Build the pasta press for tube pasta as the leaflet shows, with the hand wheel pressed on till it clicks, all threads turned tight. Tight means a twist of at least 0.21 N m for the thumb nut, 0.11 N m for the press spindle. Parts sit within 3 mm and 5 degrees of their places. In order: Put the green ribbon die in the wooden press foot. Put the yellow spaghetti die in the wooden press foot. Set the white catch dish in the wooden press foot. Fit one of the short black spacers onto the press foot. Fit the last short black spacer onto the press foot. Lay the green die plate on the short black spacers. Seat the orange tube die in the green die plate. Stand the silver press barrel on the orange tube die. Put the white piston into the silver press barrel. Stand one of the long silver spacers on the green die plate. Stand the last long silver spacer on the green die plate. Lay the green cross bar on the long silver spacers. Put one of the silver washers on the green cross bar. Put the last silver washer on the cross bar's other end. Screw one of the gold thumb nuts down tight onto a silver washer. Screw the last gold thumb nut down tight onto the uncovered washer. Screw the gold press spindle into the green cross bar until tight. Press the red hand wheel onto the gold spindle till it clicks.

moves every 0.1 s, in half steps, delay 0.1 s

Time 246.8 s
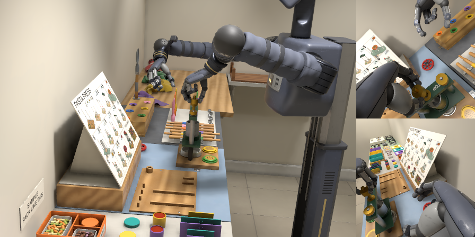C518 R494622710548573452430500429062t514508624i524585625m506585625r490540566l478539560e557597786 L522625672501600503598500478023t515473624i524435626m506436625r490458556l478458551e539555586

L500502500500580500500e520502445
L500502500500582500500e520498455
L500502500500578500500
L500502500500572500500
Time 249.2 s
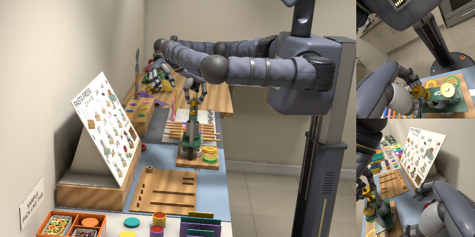C518 R493622710548573452430500429062t514508624i524585625m506585625r490540566l478539560e557596786 L522626672501600498404500472023t515474624i524436626m506437625r490457556l478458551e533580601

L521500506t500501499i500496500m500496500
L522502514t501499499i500495500m500495500
L523502523t501499499i500493500m500492500r500501501l500501501
L523502525t500502499i500488500m500487500r500501502
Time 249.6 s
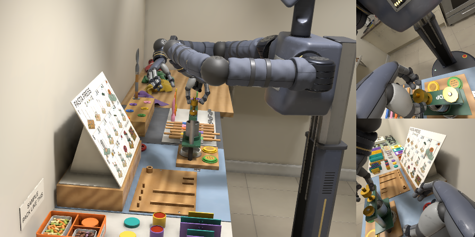C518 R493622710548573452430500429062t514508624i524585625m506585625r490540566l478539560e557596786 L525626673500600500404500471038t515486625i524433625m506434625r490457556l478458551e533581600

L526504522t500497499r500502506l500501504
L529502512t501493500r500501504
L528500499t503490500l501501506
L525500487t506488500r500502503
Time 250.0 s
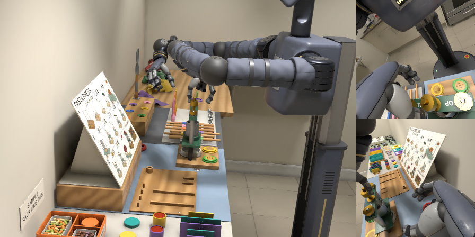C518 R493622710549573452430500429062t514508624i524585625m506585625r490540566l478539560e557596786 L529627678500600500404500472059t511495624i524421625m506421625r490459561l478460554e533581602

L521502479t509489500r500502503l501501504e502496474
L512502471t513491501r500501503
L500502467t513498501
L486502472t511504501r500499501
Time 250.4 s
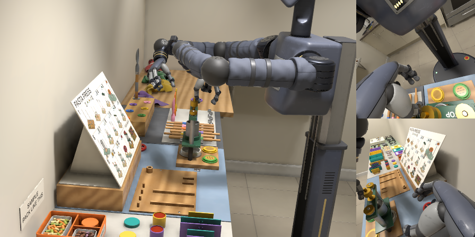C518 R494622711548573452430500429062t514508624i524585625m506585625r490540566l478539560e557596786 L534627676500600500404500473043t511478623i524421625m506421625r490461564l479461559e533581598

L477504480t507508501r500499501
L474504491t502510501r500499501
L474504501t498511501
L480502510t495509501r500500501
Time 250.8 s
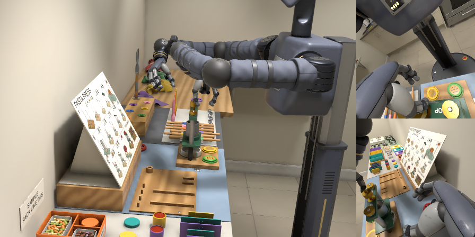C518 R494622710548573452430500429062t514508624i524585625m506585625r490540566l478539560e557596786 L530627671500600500404500472045t524481624i524421625m506421625r490460565l479461559e533582595

L485502516t493506501
L490502523t492504500
L501502526t491500500
L512502524t492497499
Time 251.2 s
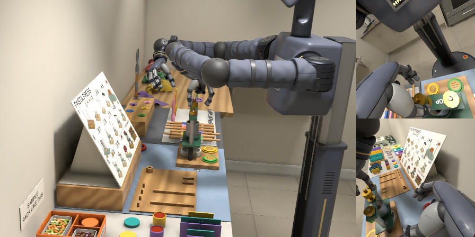C518 R493622710548573452430500429062t514508624i524585625m506585625r490540566l478539560e557596786 L526628673500600500404500471057t521493625i524421625m506421625r490460566l479461559e533582599

L519500517t493493500
L524500508t496490500e499492502
L527500501t500489500e500494493
L526500489t504488500
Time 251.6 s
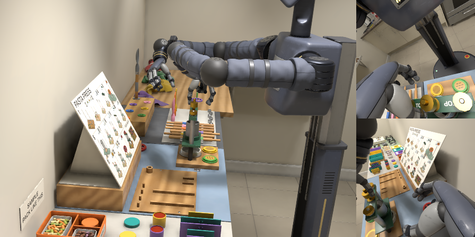C518 R493622710548573452430500429062t514508624i524585625m506585625r490540566l478539560e557596786 L529628677500600500404500472059t509494624i524421625m506421625r490460566l479461559e533582602

L520502480t508489500
L511502473t511492500
L500502470t512498501
L489504471t512504501
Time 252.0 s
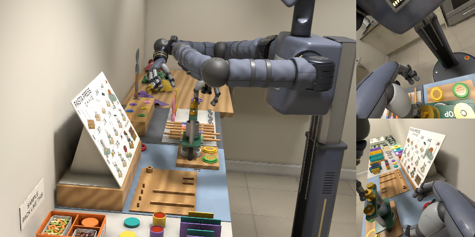C518 R494622711548573452430500429062t514508624i524585625m506585625r490540566l478539560e557596786 L533628676500600500404500473043t508478623i524421625m506421625r490460566l479461559e533582598

L480506477t509509502
L473506489t506513502
L471506498t501514501
L476504509t496514501
